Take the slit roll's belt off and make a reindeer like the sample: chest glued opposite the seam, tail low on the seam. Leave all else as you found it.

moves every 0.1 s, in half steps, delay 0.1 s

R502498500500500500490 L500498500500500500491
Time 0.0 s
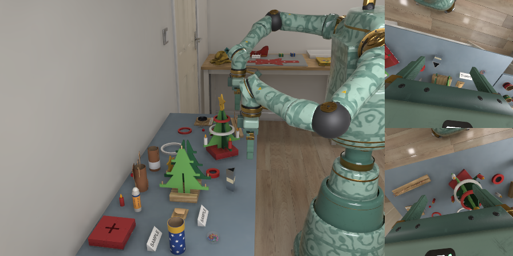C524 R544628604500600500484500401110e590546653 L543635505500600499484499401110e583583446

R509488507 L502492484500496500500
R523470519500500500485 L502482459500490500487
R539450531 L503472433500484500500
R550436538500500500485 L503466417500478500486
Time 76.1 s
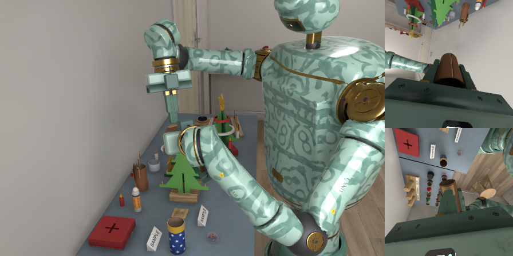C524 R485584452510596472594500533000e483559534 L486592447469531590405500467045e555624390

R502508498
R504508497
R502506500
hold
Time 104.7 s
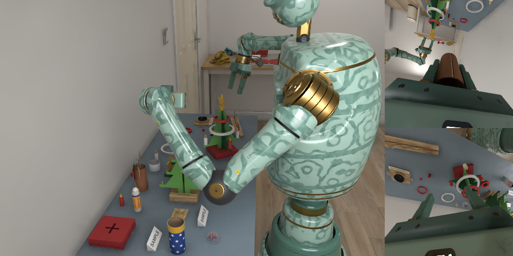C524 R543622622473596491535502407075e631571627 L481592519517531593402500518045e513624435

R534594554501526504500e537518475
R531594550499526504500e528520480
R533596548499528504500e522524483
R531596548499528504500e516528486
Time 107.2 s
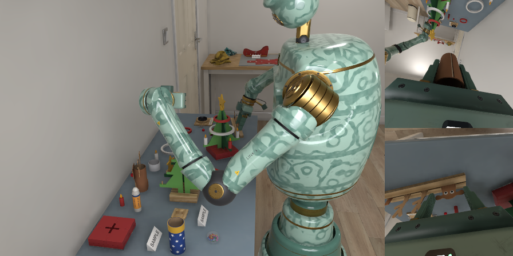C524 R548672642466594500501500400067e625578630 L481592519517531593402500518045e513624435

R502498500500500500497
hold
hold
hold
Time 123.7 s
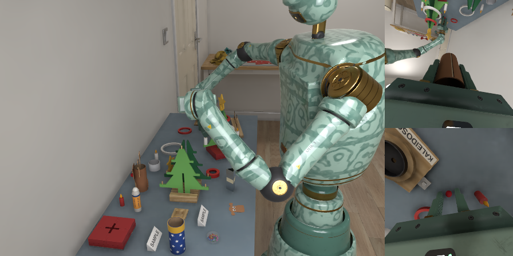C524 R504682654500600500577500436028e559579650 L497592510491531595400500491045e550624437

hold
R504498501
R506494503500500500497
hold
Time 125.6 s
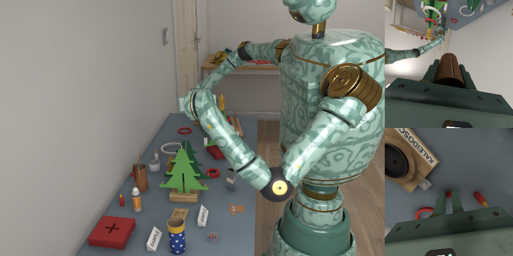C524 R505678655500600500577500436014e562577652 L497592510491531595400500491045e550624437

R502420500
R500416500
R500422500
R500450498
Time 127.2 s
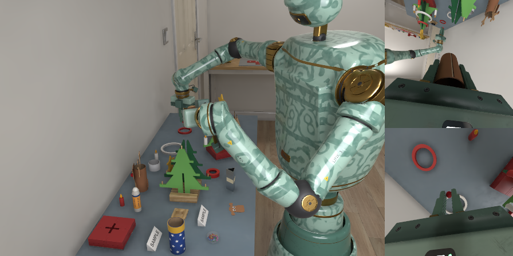C524 R475657618500600500589500455014e536572629 L499592474471531590405500469045e569624413

B510523573
B510522570
B509519562
B508516551
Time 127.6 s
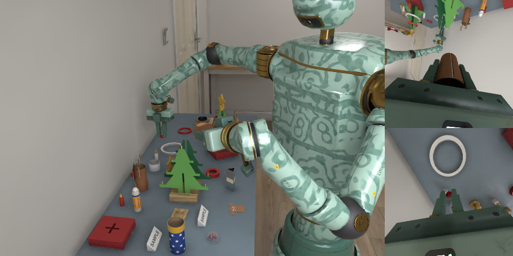C524 R455657577500600500597500474014e513572602 L508592442453531583413500450045e589624397

B506512537
B503507523
hold
hold
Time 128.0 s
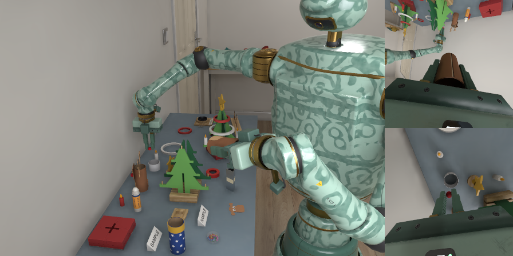C524 R448657557500600501599500484014e506572590 L515592427445531578418500442045e597624392

hold
hold
hold
hold
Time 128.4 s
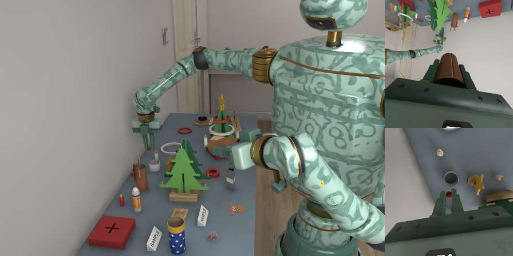C524 R449657558500600500599500484014e506572591 L514592428445531578418500442045e597624392

hold
hold
hold
R500474488
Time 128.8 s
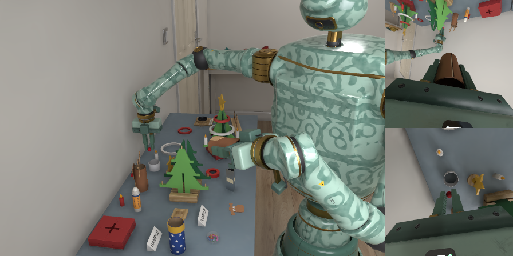C524 R449657557500600500599500484014e506572591 L515592428445531578418500442045e597624392

R498448474
R498428458
R497416446
R495420434
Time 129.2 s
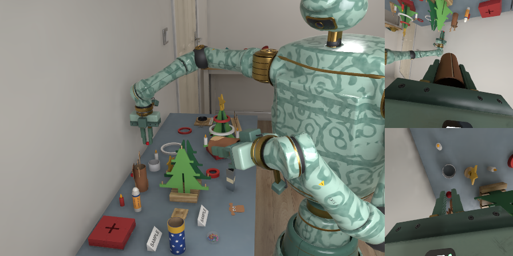C524 R448643550500600500599500484014e505570590 L515592428445531578418500442045e597624392

R496428424
R496444412
R495458404
R494474398
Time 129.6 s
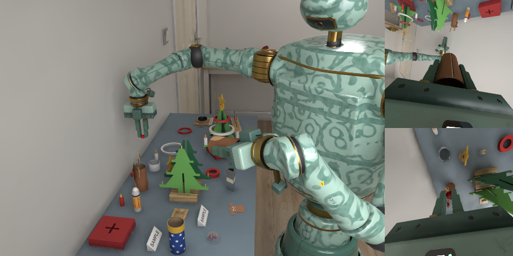C524 R447631532500600500599500484014e498568582 L515592428445531578418500442045e597624392

R493488394e456484431
R495502394e457486423
R494514400
R495530404498500502500
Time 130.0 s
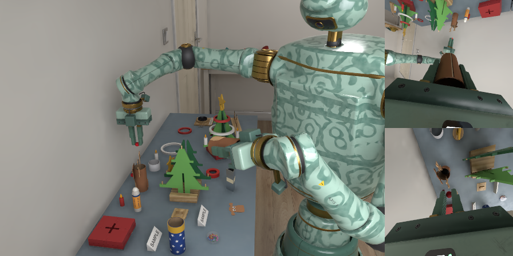C524 R446630513501600501599499484014e491566571 L514592428445531578418500442045e597624392

R495544408
R496556414
R498564426
R499558446
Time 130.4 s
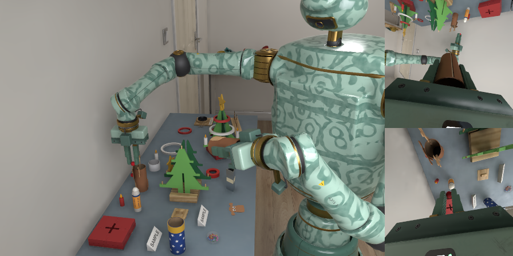C524 R445642492500600500599500484014e484570550 L514592428445531578418500442045e597624392

R498540468
R498520486
R501508496
hold
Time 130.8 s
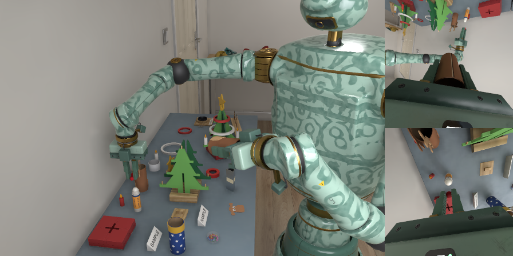C524 R444647487500600500599500484014e483573545 L514592428445531578418500442045e597624392

hold
hold
R503532510
R504562518
R504558516
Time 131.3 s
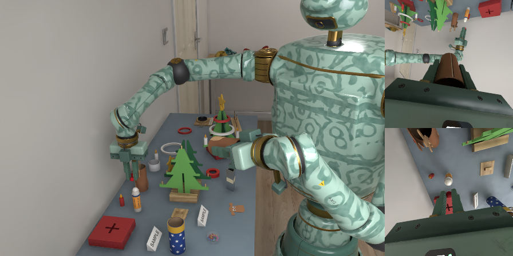C524 R445652488500600500599500484014e484577546 L515592428445531578418500442045e597624392

R503530506e500508498
R502510502
hold
hold
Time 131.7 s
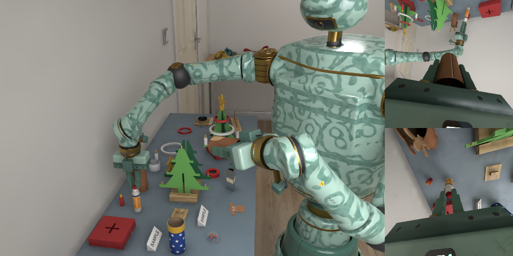C524 R445658490500600500599500484015e484578546 L515592428445531578418500442045e597624392

hold
hold
R502480502
R510462499500504500500
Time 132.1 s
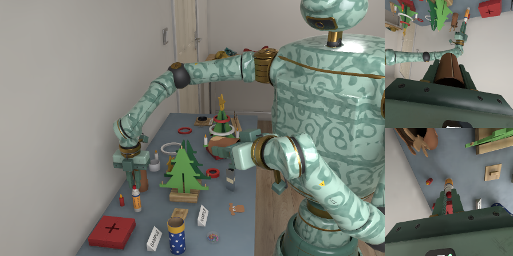C524 R445657490500600500599500484014e484577546 L515592428445531578418500442045e597624392

R538464485500518500500
R571480474500534500500
R592492467500544500500
R599500468500548500500
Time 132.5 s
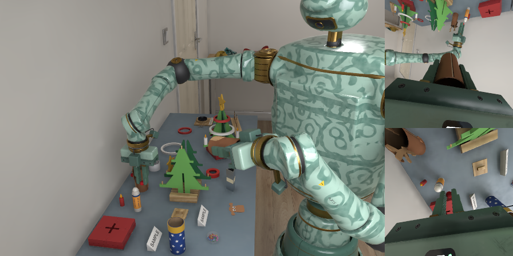C524 R457652485499600500593500464014e484573549 L515592428445531578418500442045e597624392

R601506472500548500500
R604508476500548500500e498486488
R602510482500548500500e498490482
R603514488498548500500e498494484
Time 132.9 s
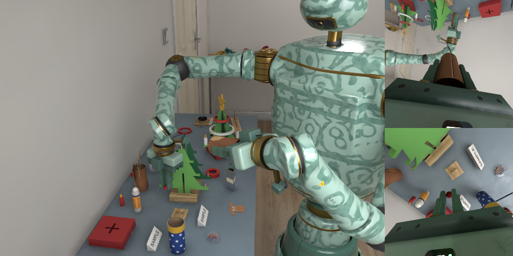C524 R476653480499600500578501437014e484571547 L514592428445531578418500442045e597624392

R602520494498548498500
R603522500498548498500
R604526508500548498500
R601530512500548500500
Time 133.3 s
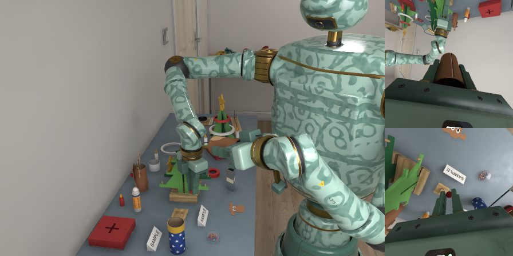C524 R497658480500600500552500415014e483571544 L514592428445531578418500442045e597624392

R597534519500548500500
R598536523498548500500
R592536526498548500500
R591536528498548498500
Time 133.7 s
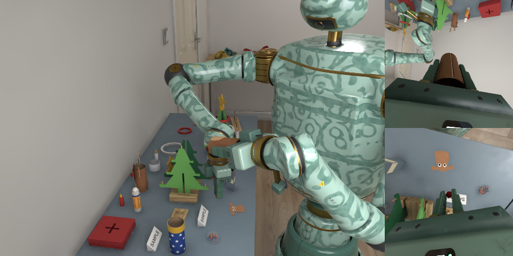C524 R520666484499600500516500401014e483579537 L515592428445531578418500442045e597624392

R572530522500538498500e508550487
R547518516500526500500e508546499
R523508507500512500500e507530505
Re503512504
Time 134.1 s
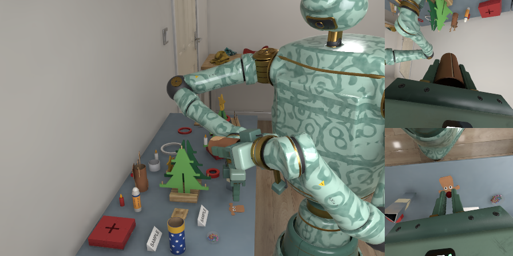C524 R531670488500600500496500400014e485588536 L515592428445531578418500442045e597624392

hold
hold
hold
R514526502
R527552504e518560502
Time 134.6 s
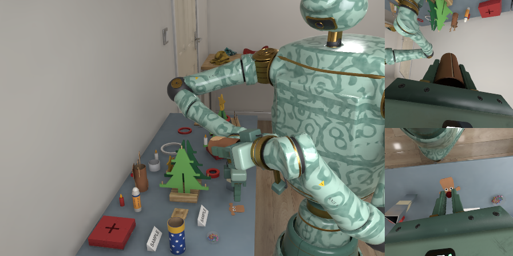C524 R531670488500600500496500400014e485588536 L515592428445531578418500442045e597624392

R523550505e519560505
R508532503e513534506
R500518500
R500514500
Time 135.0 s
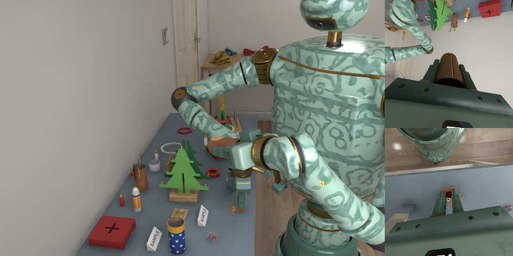C524 R535680488500600500496500400014e488598536 L515592428445531578418500442045e597624392

hold
hold
hold
hold
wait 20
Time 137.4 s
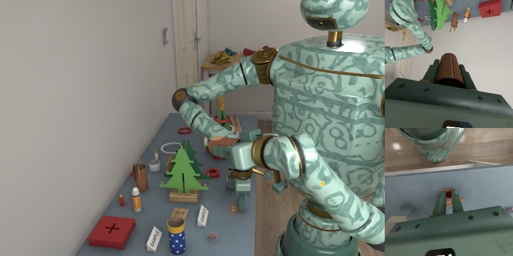C524 R535681488500600500496500400014e488598536 L515592428445531578418500442045e597624392

hold
hold
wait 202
R500504502500500500522
hold
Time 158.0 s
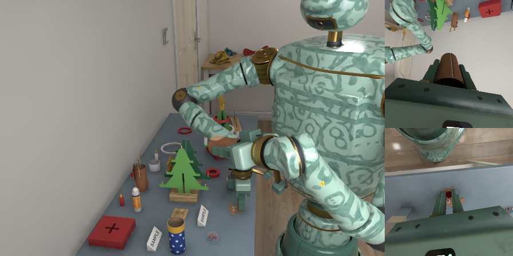C524 R535681488500600500496500400032e488598536 L515592428445531578418500442045e597624392

hold
R502500500
hold
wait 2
R500484500
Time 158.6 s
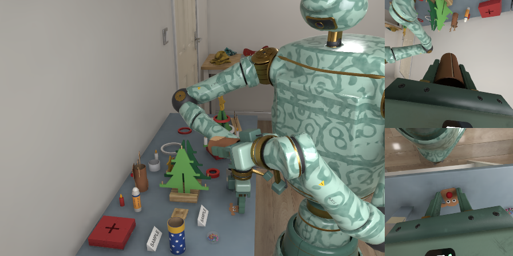C524 R535681488500600500496500400036e488599536 L515592428445531578418500442045e597624392

R496468501500500500540
R482456500
R470456500
R476470499
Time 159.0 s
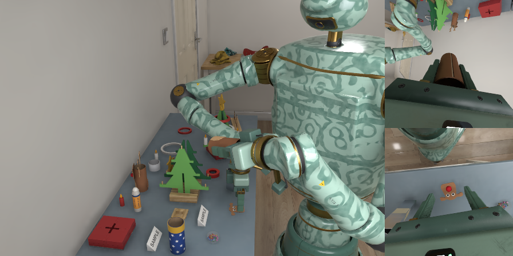C524 R532674488500600500496500400076e487595537 L515592428445531578418500442045e597624392

hold
hold
R500500500
hold
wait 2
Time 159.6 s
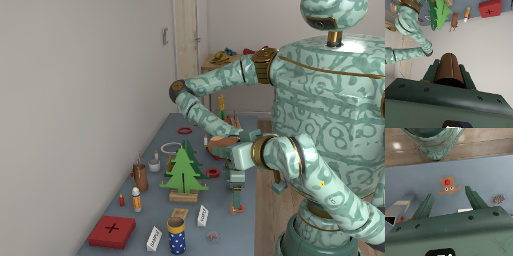C524 R530672488500600500496500400076e486591539 L515592428445531578418500442045e597624392

R488532502
R478558503500502500500
R484554504
R494532503500502500500
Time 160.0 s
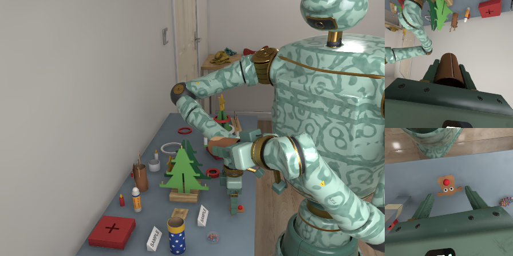C524 R527681488500600500495500400076e487595541 L514592428445531578418500442045e597624392

hold
R500506500
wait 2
R500504500
R500502500502500500496
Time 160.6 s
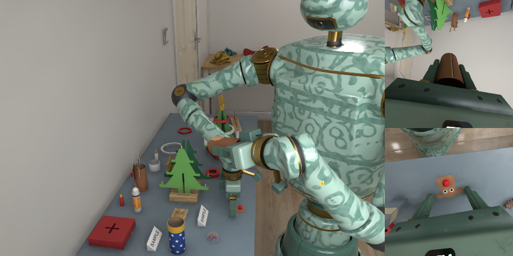C524 R527682488500600499495499400076e488596541 L515592428445531578418500442045e597624392

hold
R500502500500500502496
hold
R500502502502500500496
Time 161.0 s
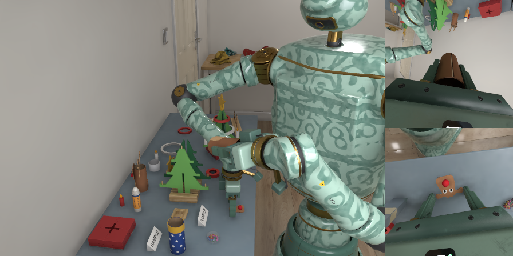C524 R527682488500600499495499400069e488596541 L515592428445531578418500442045e597624392

hold
R502502502500500500496
hold
hold
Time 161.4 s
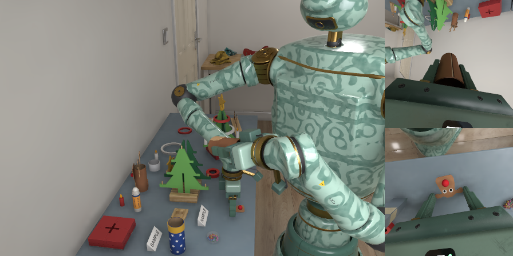C524 R527682488500600499495499400066e488596541 L515592428445531578418500442045e597624392

hold
R500486500
R498466498502498500500
R481442482502480500500
R463430469500462500500
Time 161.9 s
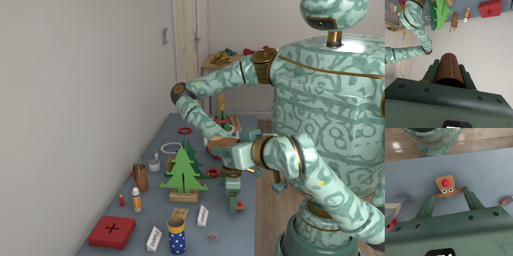C524 R526675487500600500501500400066e486592541 L515592428445531578418500442045e597624392

R450424462500452500500
R442426464500448500500
R431432469502444500500
R422440476502444500500
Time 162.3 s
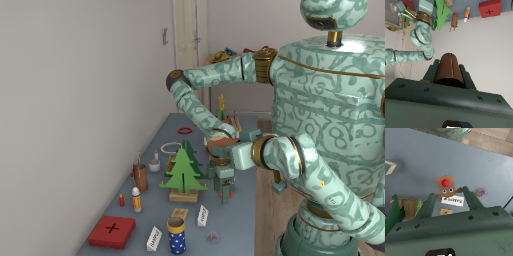C524 R513660480500600500537500407066e483579541 L515592428445531578418500442045e597624392

R415450487500446500500
R409460496500446500500
R402472507500444500500
R401482514502444500500
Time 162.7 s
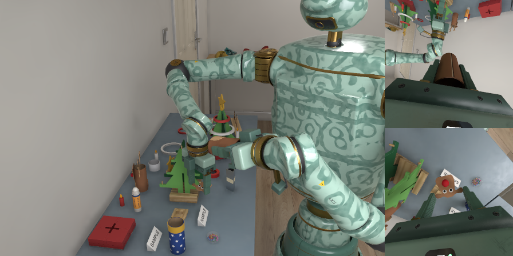C524 R494651479501600500570499429066e484574547 L515592428445531578418500442045e597624392

R400490520502444500500
R402494524500446502500
R403498528500446502500
R405500527500446502500
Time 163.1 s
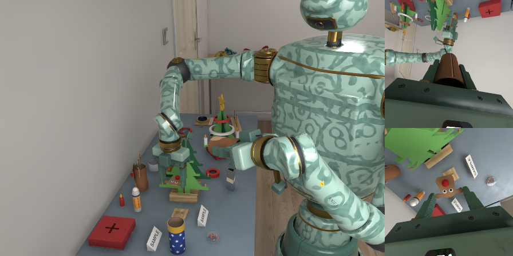C524 R476650482501600500590500457066e484574551 L515592428445531578418500442045e597624392

R424500523500456500500
R452500515500472500500
R477500507500486502500
hold
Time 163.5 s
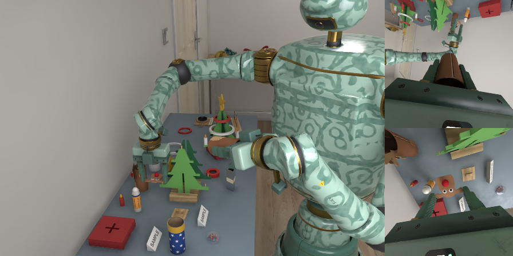C524 R462650486501600500598499482066e485576552 L514592428445531578418500442045e597624392

hold
hold
hold
R478504505
R453508511
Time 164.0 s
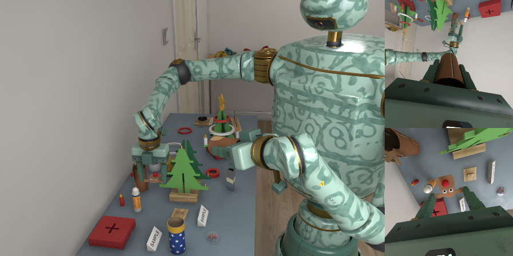C524 R461650486500600500599500483066e485576552 L515592428445531578418500442045e597624392

R431512514
R425516514
R441526512
R467534507
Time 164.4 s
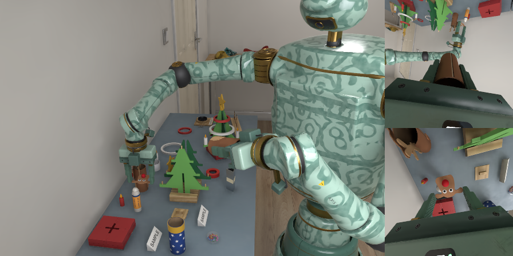C524 R447653489500600500599500483066e484579548 L514592428445531578418500442045e597624392

R488530502
R498520500
R500508500
hold
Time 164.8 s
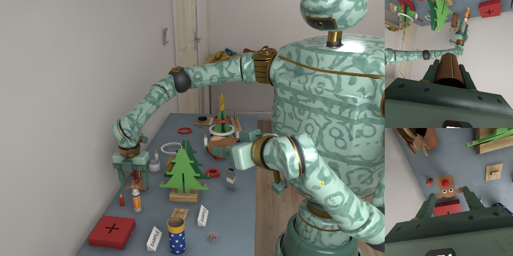C524 R444658489500600500599500483066e484582546 L515592428445531578418500442045e597624392

hold
R502480500e499484504
R507454495500498498500e497472506
R527430476498490498500e497464508
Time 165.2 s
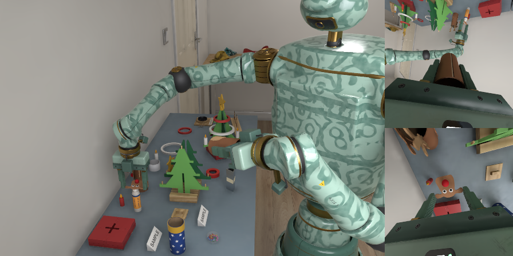C524 R444656489500600500599500483066e484579547 L514592428445531578418500442045e597624392

R551424459495482497500
R563420447493478495500
R567420444493478493500
R567420442493478495500
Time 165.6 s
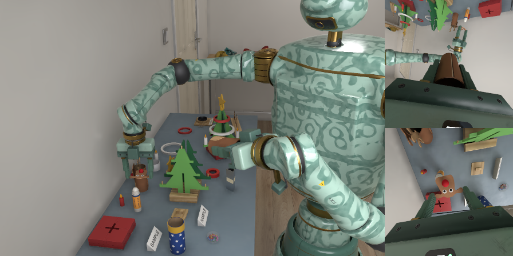C524 R455640481502600496600498496066e484572547 L515592428445531578418500442045e597624392

R567420442491478495500
R567420442491478495500
R569420442491478495500
R567422442492478497500
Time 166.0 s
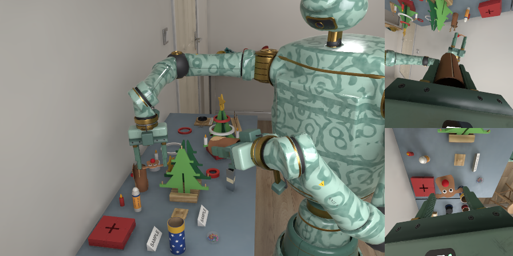C524 R468624469506599491599495512066e483565543 L515592428445531578418500442045e597624392

R567422442492478497500
R567420442492478497500
R567422444492478497500
R567422444490478497500
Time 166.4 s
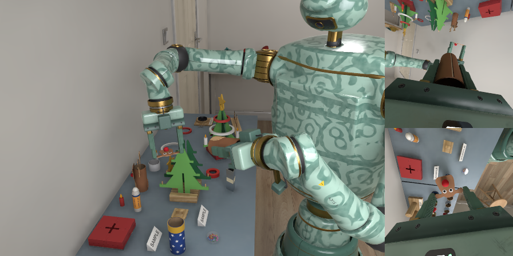C524 R482607457509599486596495528066e483557535 L515592428445531578418500442045e597624392

R565422445490478497500
R565420443490478497500
R567420442490478497500e517454449 Le500500500
R567422444490478499500
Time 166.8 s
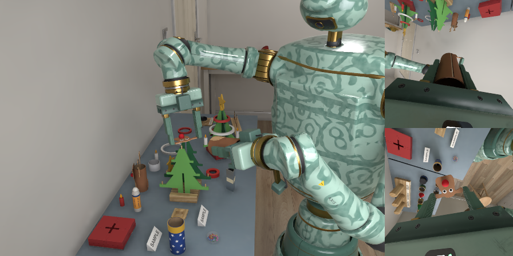C524 R494593447512598482591496542066e485551528 L514592428445531578418500442045e597624392

R567422444490480499500
R565432441490482499500
R560444437492486499500
R557462434
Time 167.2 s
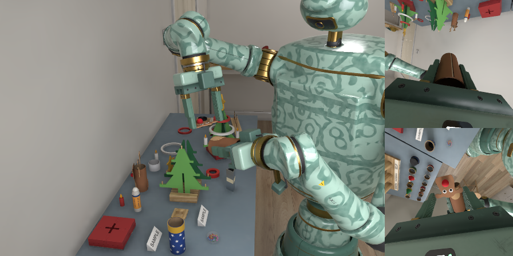C524 R510576433516596477583499556066e491541513 L515592428445531578418500442045e597624392

R553474432498498500500
R541484444
R527490462
R514496482
